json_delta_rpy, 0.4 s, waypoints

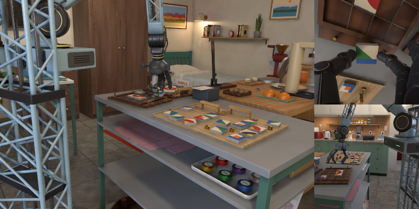R 557 -211 79, 16 2 -99, 98 13 16, 45, tips 0 -35 176, 30 96 176, 0 33 178, -30 94 176. Camera -655 -899 373, 84 48 -26, 50 -86 3

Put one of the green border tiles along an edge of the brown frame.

{"arm": {"position": {"x": 19.0, "y": 36.5, "z": -7.4}, "rotation": {"roll": 0.4, "pitch": -1.7, "yaw": -11.3}, "grip": 0.20, "thumb": {"thumb_x": 0.0, "thumb_y": 8.5, "thumb_z": -1.9}, "index": {"index_x": 0.0, "index_y": -0.3, "index_z": 0.1}, "middle": {"middle_x": 0.0, "middle_y": -11.2, "middle_z": -2.7}, "ring": {"ring_x": 0.0, "ring_y": 0.7, "ring_z": 0.0}}}
